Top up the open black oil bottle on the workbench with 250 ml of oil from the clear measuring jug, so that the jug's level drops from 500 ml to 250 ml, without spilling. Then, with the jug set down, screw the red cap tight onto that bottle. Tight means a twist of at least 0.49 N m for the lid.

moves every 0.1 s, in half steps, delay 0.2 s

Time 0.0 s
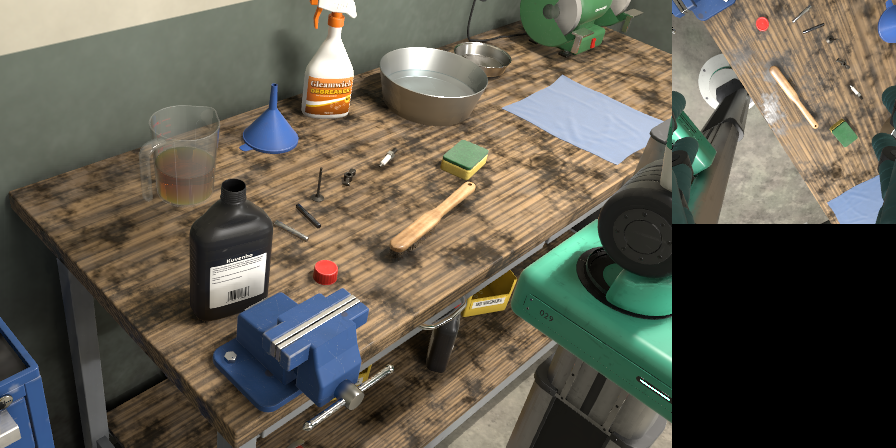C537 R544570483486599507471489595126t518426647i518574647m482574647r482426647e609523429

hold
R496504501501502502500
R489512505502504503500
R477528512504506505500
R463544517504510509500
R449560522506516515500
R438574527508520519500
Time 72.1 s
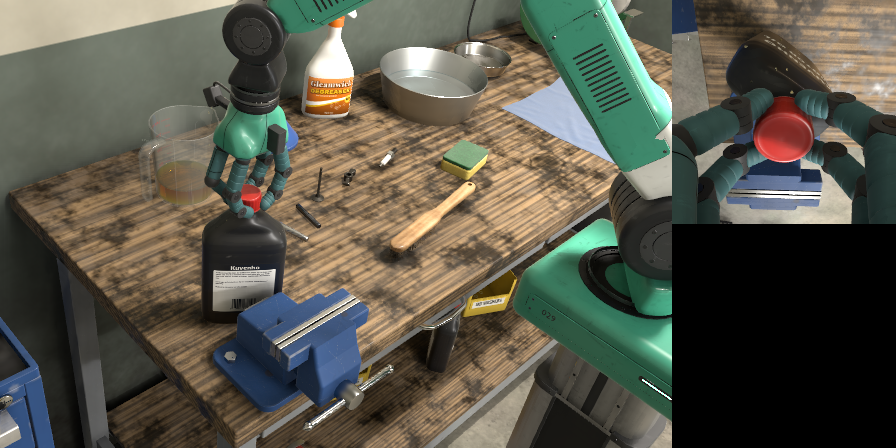C537 R487647449498600501568500573013t520486644i518515644m482515643r482486644e552546437

R500526497498502497500t500507498i500489497m500489497r500511497
R499516498499502496500t500499500i500501500m500501500r500499500
R497510500499502496500t500497500i500502500m500502500r500498500
R497508500t500495500i500503500m500504500r500496500
R497506500t499480502i500517502m500518502r500480502
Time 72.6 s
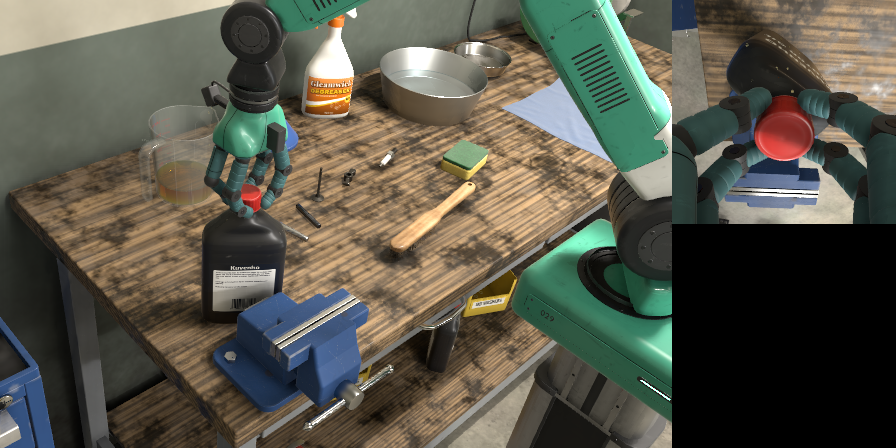C537 R487646449499600501566500575017t520484644i518518644m482517644r482484644e552546437

Rt498465501i500534501m500535501r500463501
Rt498474502i500537500m500533501r500467501
R500500500i500518500m500517500r500483500
R501496502i500503500m500503500r500497500
R500488500i500495501
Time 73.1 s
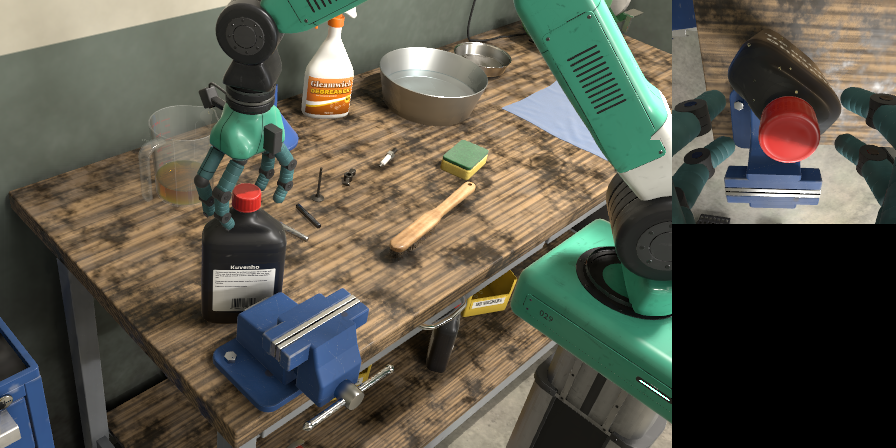C537 R487647449500600500567500574082t518452646i518551646m482549646r482451646e551547437

R500476500
R500456500
R500436500
R500420500
R500410500
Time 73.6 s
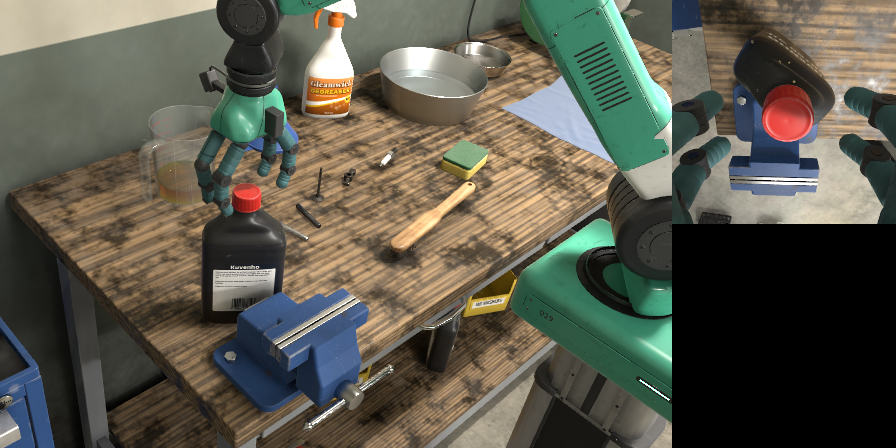C537 R487637449500600500567500574080t518452647i518548647m482549646r482451646e555544436

R500414500
R500428500
R500450500
R500468500
R500486500
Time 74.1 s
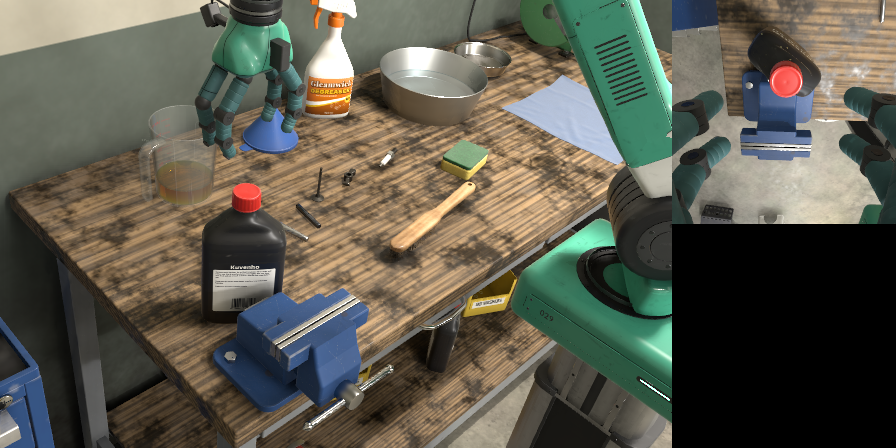C537 R487618449500600500567500574080t518452647i518548647m482549646r482451646e559540435

hold
hold
R500500500
hold
hold
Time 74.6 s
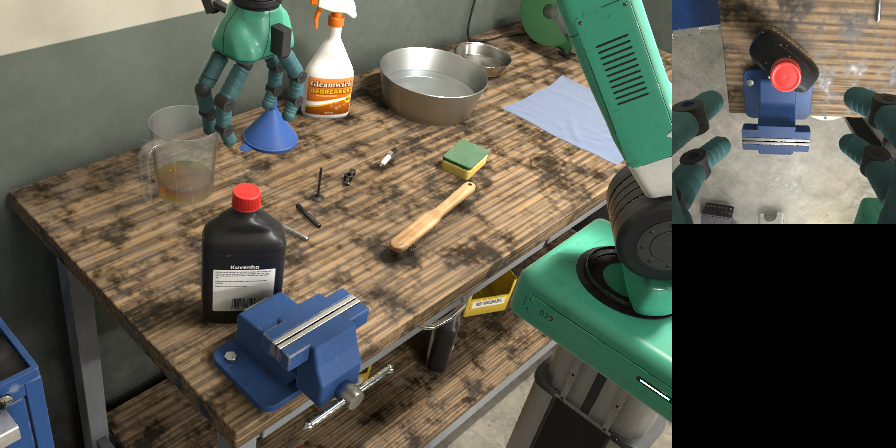C537 R487615449500600500567500574080t518452647i518548647m482549646r482451646e560540435

hold
hold
hold
hold
hold
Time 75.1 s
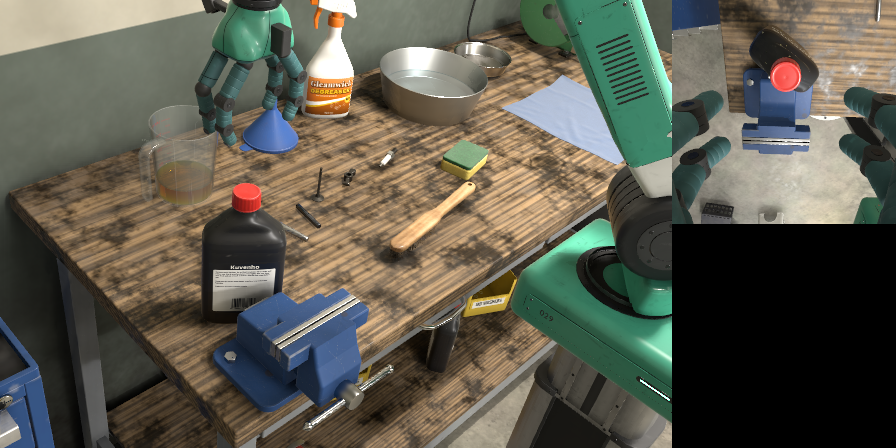C537 R487615449500600500567500574080t518452647i518548647m482549646r482451646e560540435

hold
hold
hold
hold
hold
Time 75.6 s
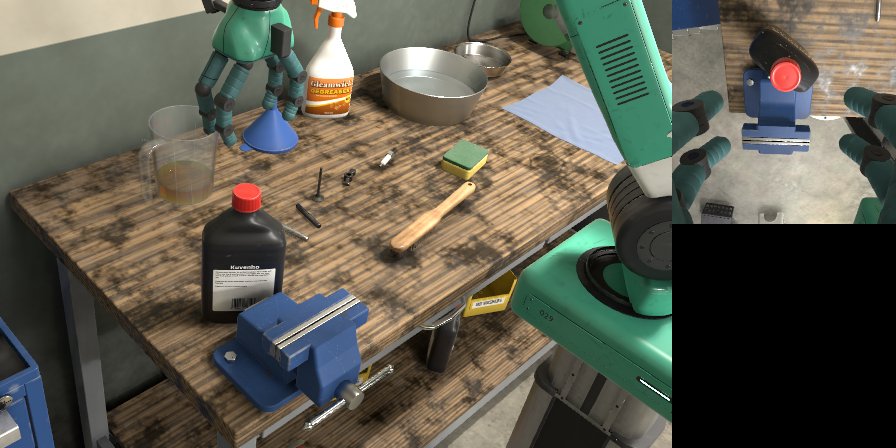C537 R487615449500600500567500574080t518452647i518548647m482549646r482451646e560540435

hold
hold
hold
hold
hold
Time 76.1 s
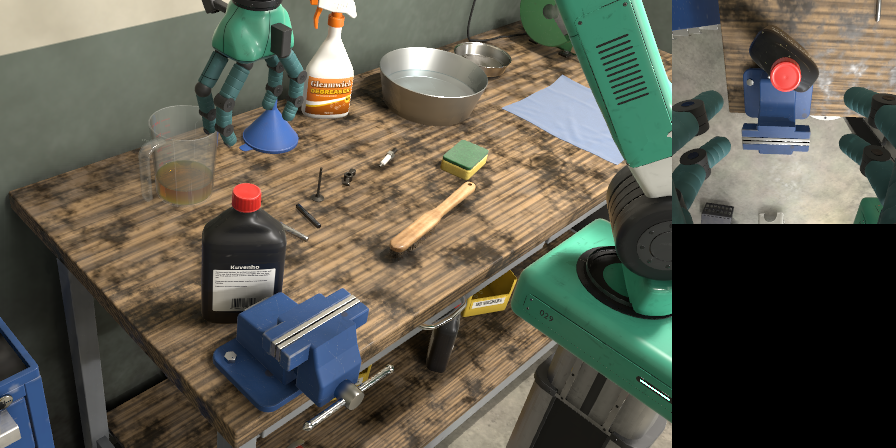C537 R487615449500600500567500574080t518452647i518548647m482549646r482451646e560540435

done
